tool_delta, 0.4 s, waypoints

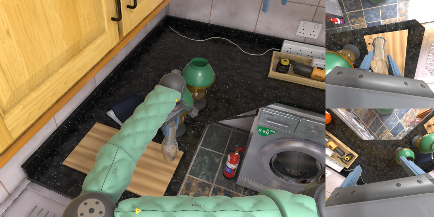R 458 474 1116, 0 100 0, -81 0 -59, 110. L 40 787 722, 0 100 0, -70 0 -72, 40. Base. Camera 1027, 1 69 73, 100 -1 0

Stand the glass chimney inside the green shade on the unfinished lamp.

R500498501 L494406377500500500495 B500500500
